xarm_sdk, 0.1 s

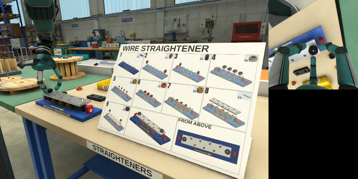R 68 451 74, 1 0 -100, 46 89 1, 47, tips 0 -32 152, 27 16 152, -27 16 152. Base. Camera 79 -476 295, 40 87 -28, 90 -43 -5
arm.set_servo_cartesian([68.2, 450.5, 73.9, 179.7, 0.2, 152.6])
arm.set_gripper_position(270)
arm.move_thumb(0.0, -32.0, 152.2)
arm.move_index(27.2, 15.7, 152.4)
arm.move_middle(-27.5, 15.9, 152.4)
base.move(0.0, 0.0, 0.0)

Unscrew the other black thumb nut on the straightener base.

arm.set_servo_cartesian([68.6, 450.5, 73.8, 179.7, 0.0, 152.8])
arm.set_gripper_position(222)
arm.move_thumb(0.0, -27.9, 152.2)
arm.move_index(23.3, 13.7, 152.4)
arm.move_middle(-23.5, 13.9, 152.4)
base.move(0.2, 0.0, 0.0)
